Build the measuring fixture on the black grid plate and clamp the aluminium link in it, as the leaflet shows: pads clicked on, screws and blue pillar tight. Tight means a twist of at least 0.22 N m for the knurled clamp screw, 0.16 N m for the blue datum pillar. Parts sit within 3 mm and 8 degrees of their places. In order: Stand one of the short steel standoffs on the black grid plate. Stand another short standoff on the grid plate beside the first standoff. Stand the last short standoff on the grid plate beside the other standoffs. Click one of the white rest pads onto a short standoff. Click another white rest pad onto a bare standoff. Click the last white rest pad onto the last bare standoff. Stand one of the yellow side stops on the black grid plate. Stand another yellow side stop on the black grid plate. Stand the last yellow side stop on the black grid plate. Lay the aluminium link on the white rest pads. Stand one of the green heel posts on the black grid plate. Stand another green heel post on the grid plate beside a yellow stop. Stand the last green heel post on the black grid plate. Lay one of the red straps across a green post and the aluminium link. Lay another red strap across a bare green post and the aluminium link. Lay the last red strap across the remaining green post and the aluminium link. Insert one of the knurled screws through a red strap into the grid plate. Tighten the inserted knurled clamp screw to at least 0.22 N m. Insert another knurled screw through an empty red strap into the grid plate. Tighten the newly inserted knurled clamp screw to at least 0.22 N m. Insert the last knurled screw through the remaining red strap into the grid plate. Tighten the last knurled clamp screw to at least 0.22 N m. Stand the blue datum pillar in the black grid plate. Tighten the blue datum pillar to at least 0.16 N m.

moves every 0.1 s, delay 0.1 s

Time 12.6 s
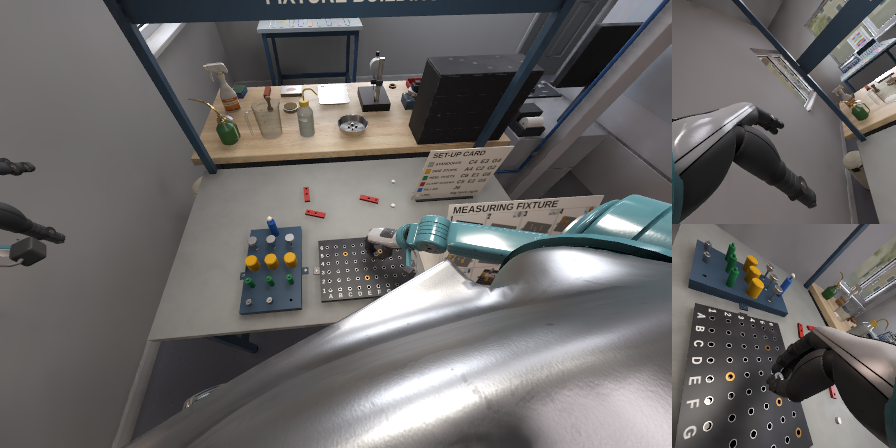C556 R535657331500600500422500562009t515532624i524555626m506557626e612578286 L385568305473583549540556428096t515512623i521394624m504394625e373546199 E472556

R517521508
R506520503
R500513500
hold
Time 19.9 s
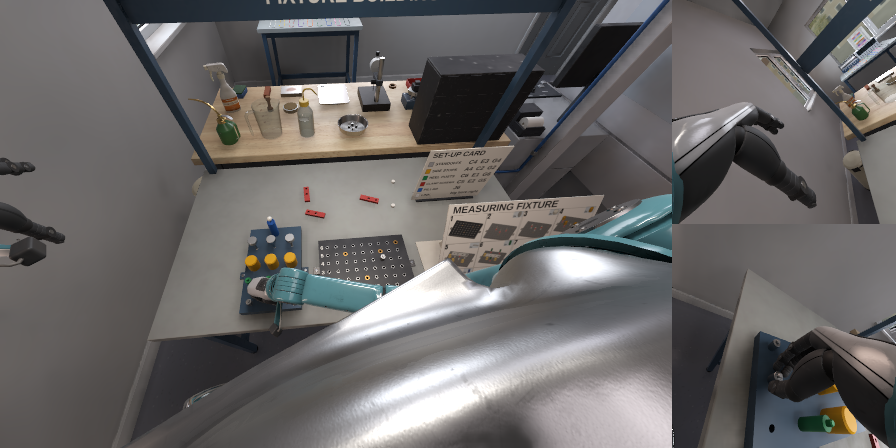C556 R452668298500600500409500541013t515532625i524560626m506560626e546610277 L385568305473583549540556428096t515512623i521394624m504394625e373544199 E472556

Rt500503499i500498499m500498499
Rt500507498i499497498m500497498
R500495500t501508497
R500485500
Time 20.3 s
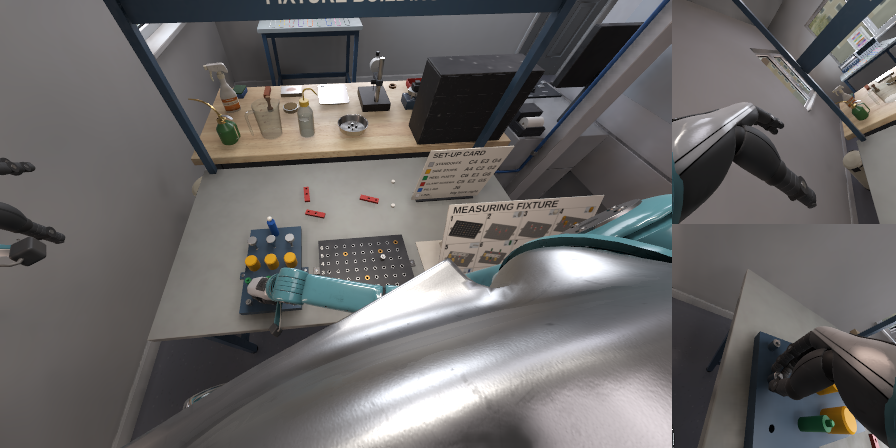C556 R452667298500600500409500541009t515533625i524557626m506558626e546610277 L385568305473583549540556428096t515512623i521394624m504394625e373544199 E472556

R504476502
R512470504i499496499e514499509
R525475509
R538487514
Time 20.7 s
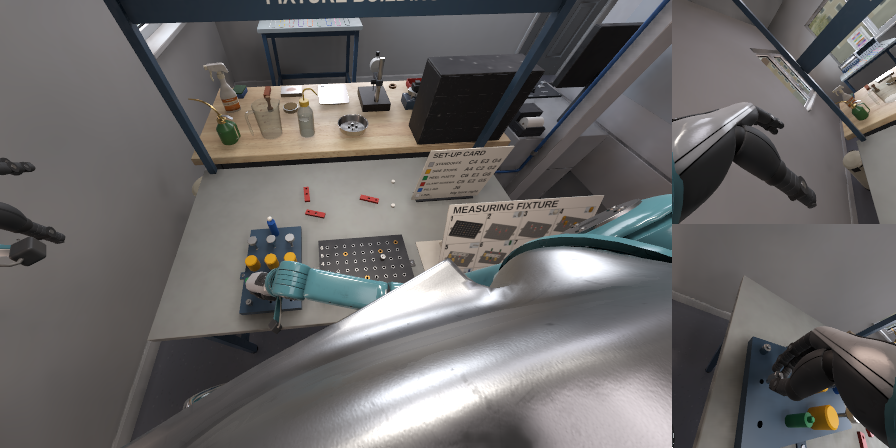C556 R456657299500600500409500541008t515534624i524557626m506558626e552610280 L385568305473583549540556428096t515512623i521394624m504394625e373544199 E472556

R547497517
R550500518
R549501518
R549501518
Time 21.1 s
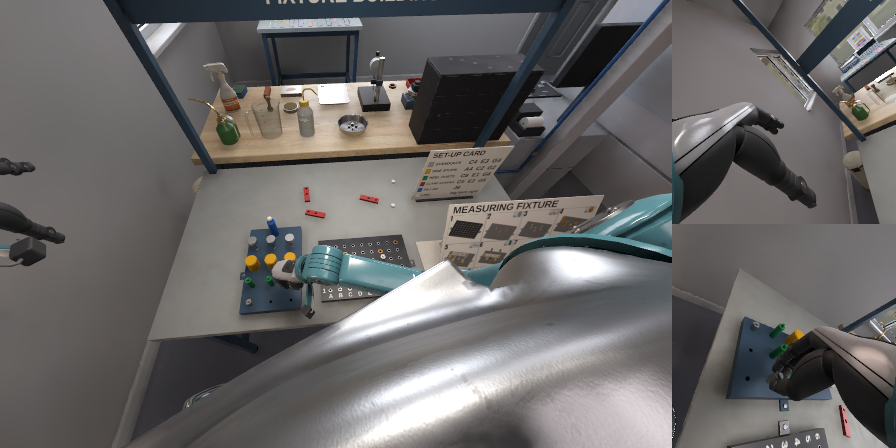C556 R472655305500600500409500541008t515534624i524557626m506558626e566608283 L385568305473583549540556428096t515512623i521394624m504394625e373544199 E472556

R549500518
R549500518
R549500518
R549500518
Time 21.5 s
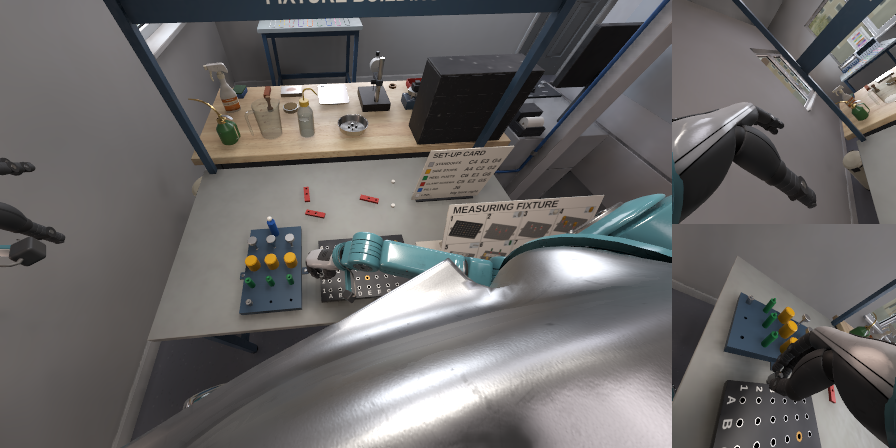C556 R496655314500600500409500541008t515534624i524557626m506558626e590597288 L385568305473583549540556428096t515512623i521394624m504394625e373544199 E472556

R549500517
R549500517
R544505516500501500500
R536513514
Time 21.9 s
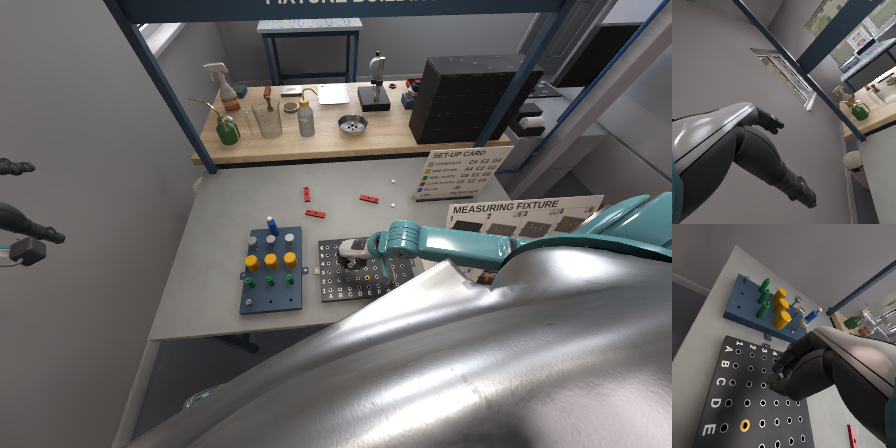C556 R514655320500600500409500541008t515534624i524557626m506558626e603586290 L385568305473583549540556428096t515512623i521394624m504394625e373544199 E472556

R524519509
R511521504
R502517501500500499500
R499509500
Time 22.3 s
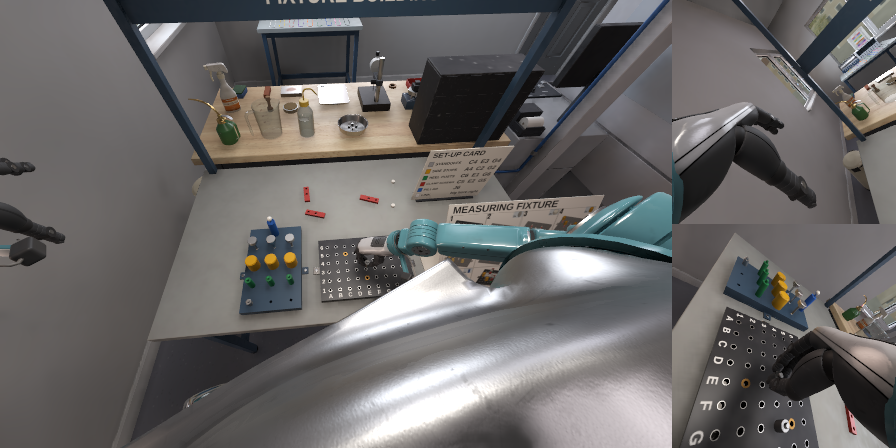C556 R525662325499600500409500542008t515534624i524557626m506558626e607581291 L385568305473583549540556428096t515512623i521394624m504394625e373544199 E472556

R500503500
hold
hold
hold
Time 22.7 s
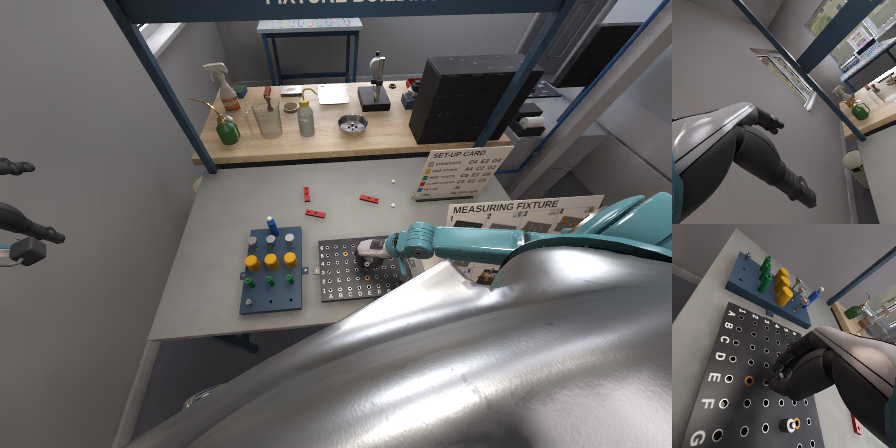C556 R525664325500600500409500542008t515534624i524557626m506558626e606582291 L385568305473583549540556428096t515512623i521394624m504394625e373544199 E472556

R500501499501500502500
R501503499502500503500
R501504499502500502500
R500503500
R500504500t501506499m500496498
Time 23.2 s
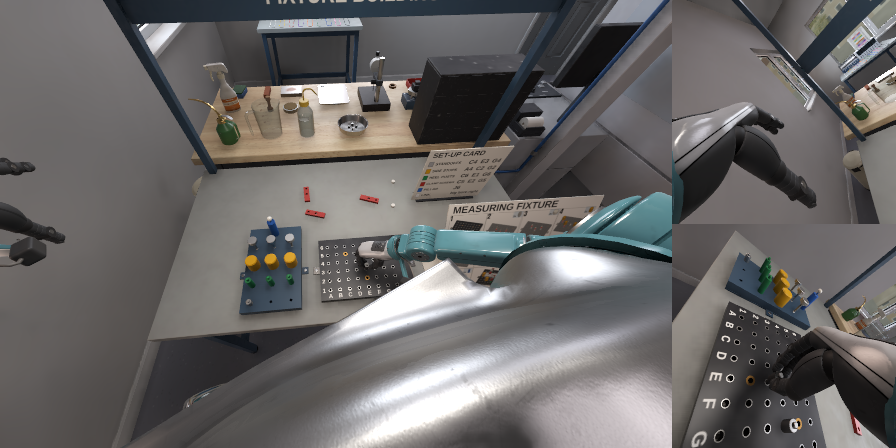C556 R525666324497600502409497542008t515534624i524557626m506558626e606583290 L385568305473583549540556428096t515512623i521394624m504394625e373544199 E472556

R500503501
R500502500
R500501500
hold
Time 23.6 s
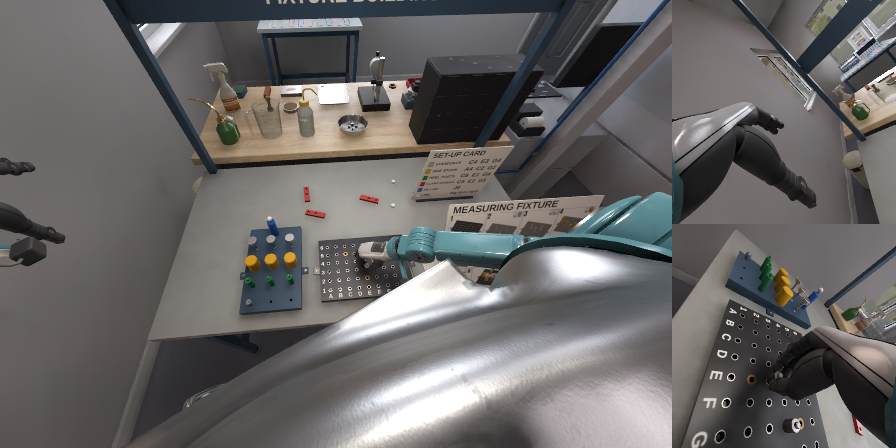C556 R525667324497600502409497542009t515533625i524557626m507557625e606583289 L385568305473583549540556428096t515512623i521394624m504394625e373544199 E472556

hold
R499503500
R500505500
R500505501
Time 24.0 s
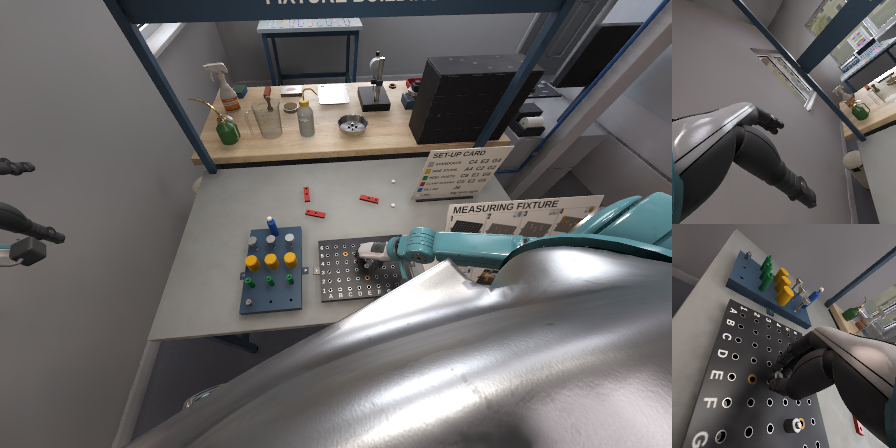C556 R525668324498600502409497542009t515533625i524557626m507557625e605584289 L385568305473583549540556428096t515512623i521394624m504394625e373544199 E472556

R500503501
R499502500
hold
R500501500
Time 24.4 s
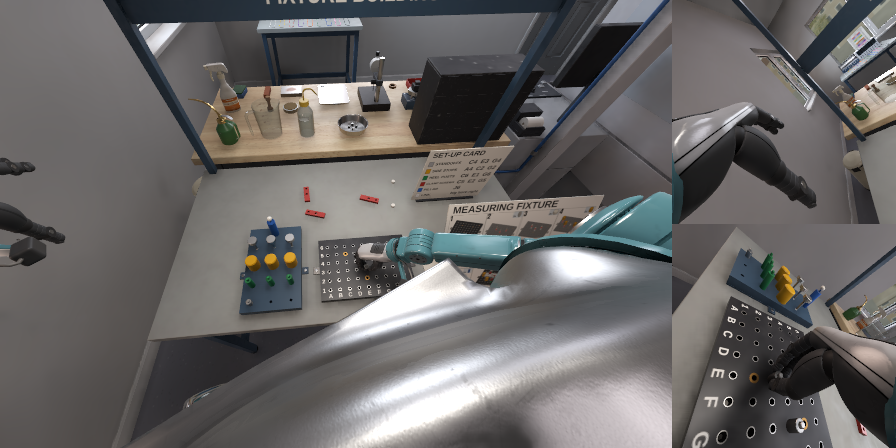C556 R525669325497600502409497542009t515533625i524557626m507557625e605585290 L385568305473583549540556428096t515512623i521394624m504394625e373544199 E472556

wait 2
Rt500503499i500499499m500499499
Rt499500500i500499500m500500501
Rt500499500i500501500m500501500
Rt500498500i500502500m500502500
Rt500498500i500503500m500502499
Rt500497500i500503500m500503500
Rt500493500i500509500m500508500
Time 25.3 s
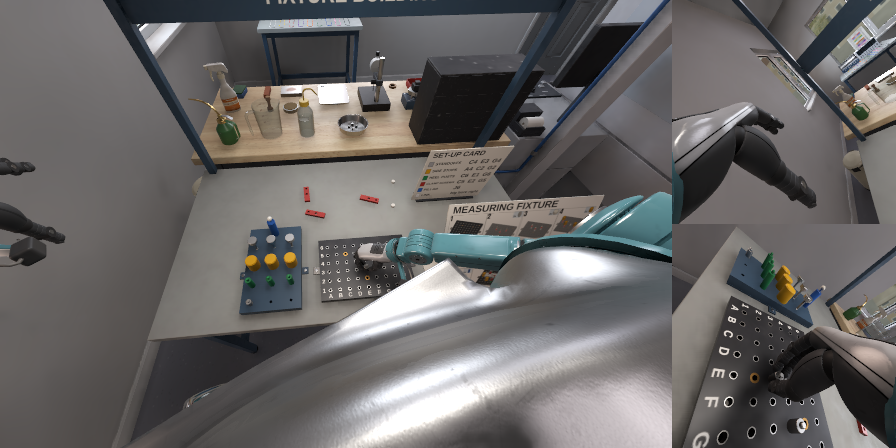C556 R525669325498600502409497542015t515530625i524560626m507560625e605585289 L385568305473583549540556428096t515512623i521394624m504394625e373544199 E472556

Rt500495500i500507500
hold
Rt500500499
hold
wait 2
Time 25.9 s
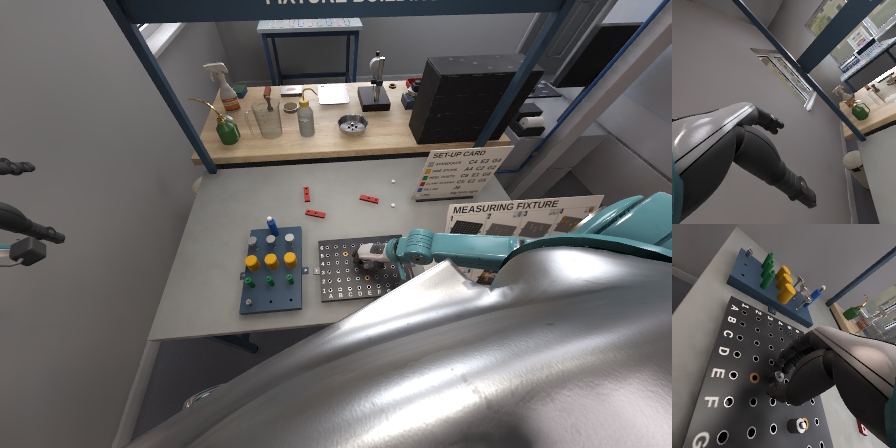C556 R525669325497600502409497542026t515526624i524567626m507567625e605585289 L385568305473583549540556428096t515512623i521394624m504394625e373544199 E472556

hold
R500494500
R500484500
R499471500
R499459499
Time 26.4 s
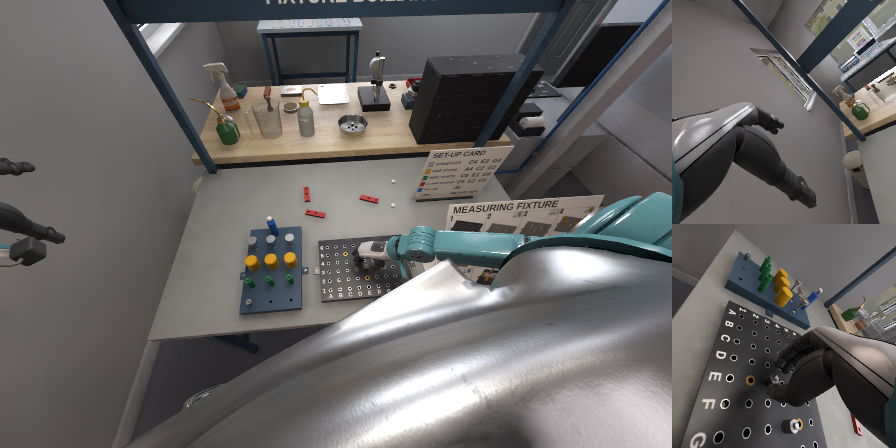C556 R525662325497600502409497542026t515526624i524567626m507567625e607582290 L385568305473583549540556428096t515512623i521394624m504394625e373544199 E472556

R488461496
R469474490
R454488486499500500500
R448495484
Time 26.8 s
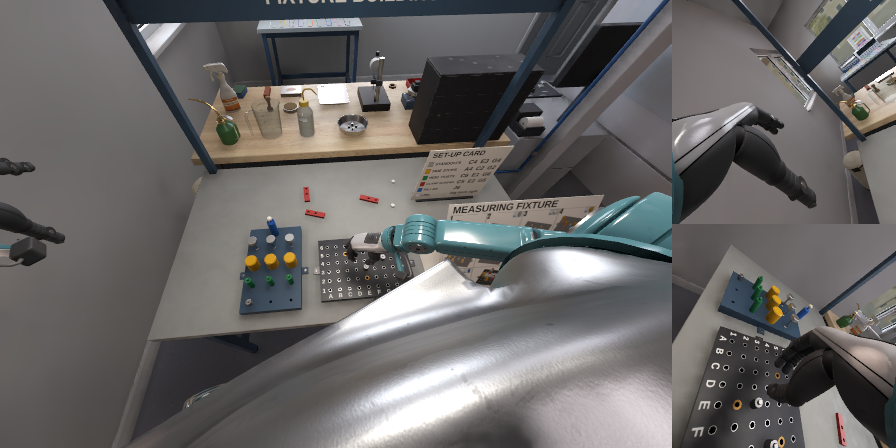C556 R516651322497600502409497542026t515526624i524567626m507567625e607581291 L385568305473583549540556428096t515512623i521394624m504394625e372544199 E472556

R448498484
R448500483
R448500483500500499500
R448500483
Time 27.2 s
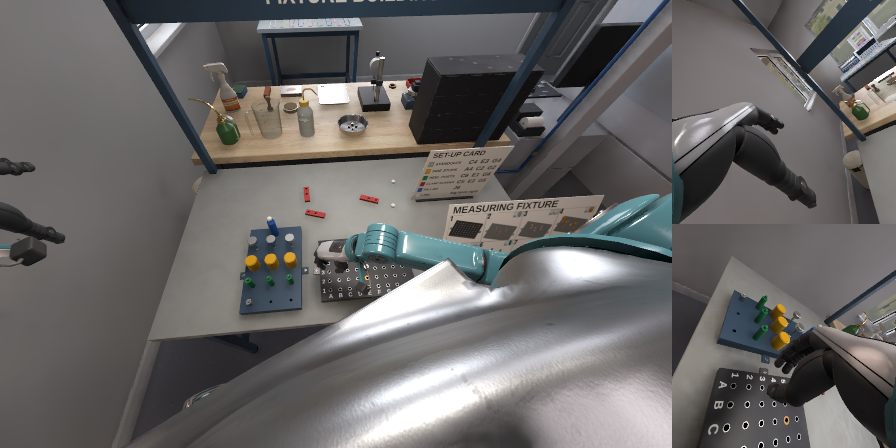C556 R492650314498600502409498542026t515526624i524567626m507567625e585600287 L385568305473583549540556428096t515512623i521394624m504394625e373544199 E472556

R447500484
R448500484499500500500
R448500483
R448500483
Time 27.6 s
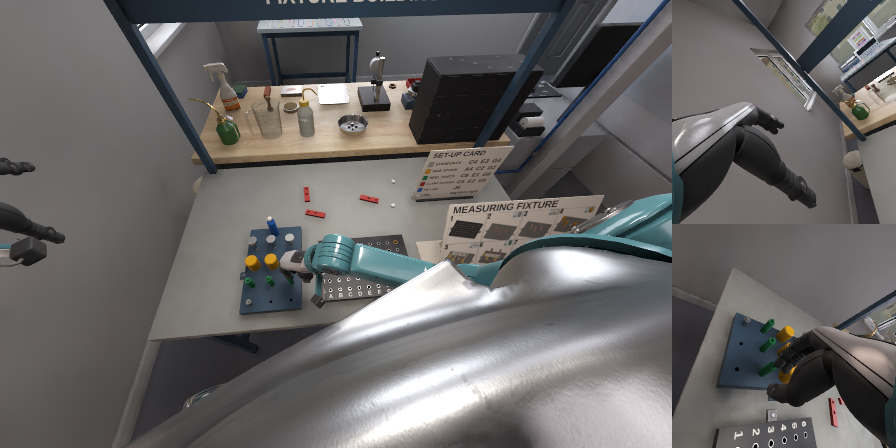C556 R469651307499600501409499542026t515526624i524567626m507567625e563608284 L385568305473583549540556428096t515512623i521394624m504394625e373544199 E472556

R448499483500500500500e450504496
R448499483
R449501484500500500500
R450505484
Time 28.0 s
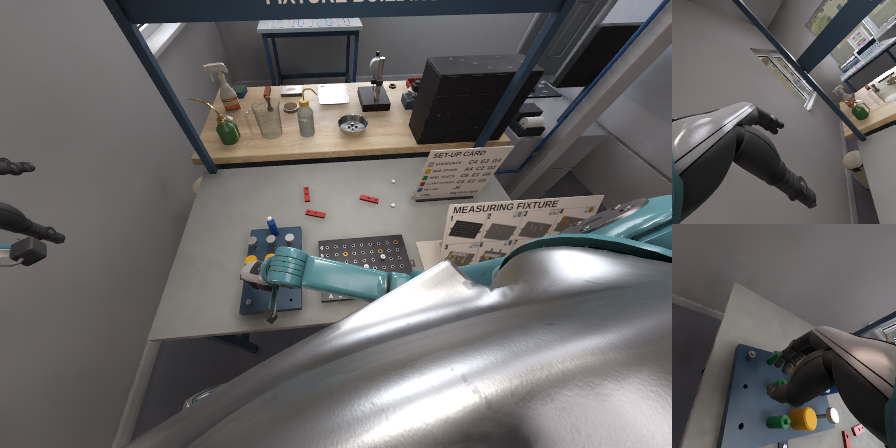C556 R450651300500600500409500542026t515526624i524567626m507567625e547609282 L385568305473583549540556428096t515512623i521394624m504394625e373544199 E472556

R461516487e464491505
R480533493e482492515
R495539500500500500500e494495514
R501533501e498497510
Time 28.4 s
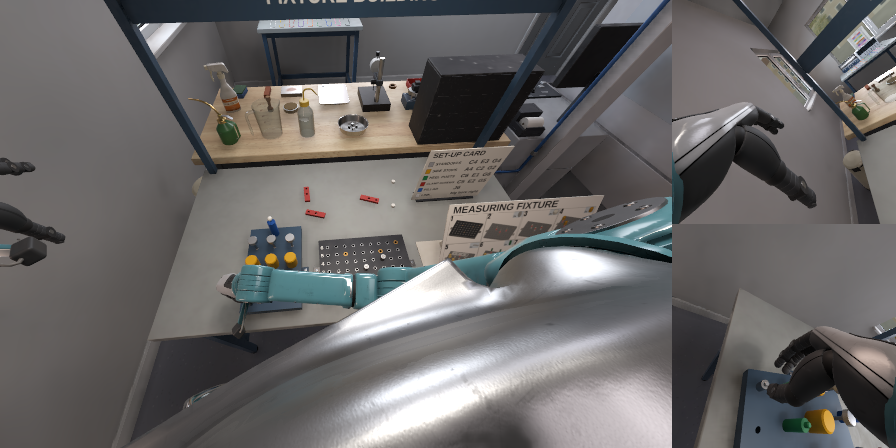C556 R437660296501600501409500542026t515526624i524567626m507567625e532606283 L385568305473583549540556428096t515512623i521394624m504394625e373544199 E472556

R501521500e499497507
R501510500
hold
R501501500
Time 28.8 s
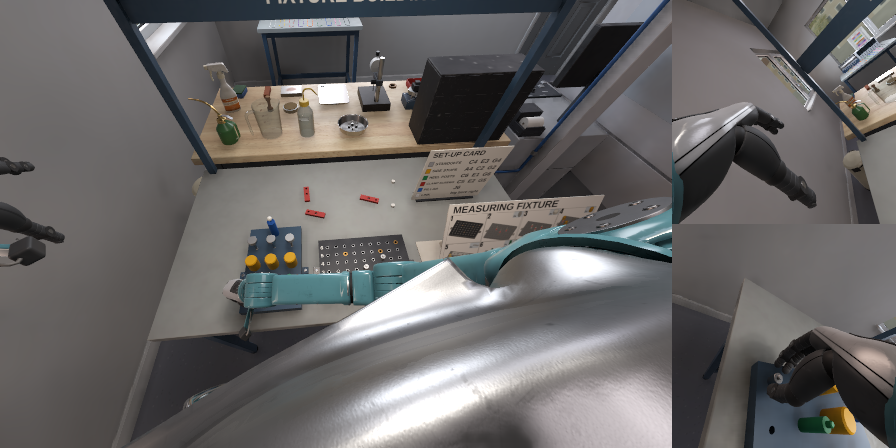C556 R437667296500600500409500542026t515526624i524567626m507567625e531605286 L385568305473583549540556428096t515512623i521394624m504394625e373544199 E472556

hold
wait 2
Rt500504500i500494500m500495500
hold
Rt500504501i500494500m500495500
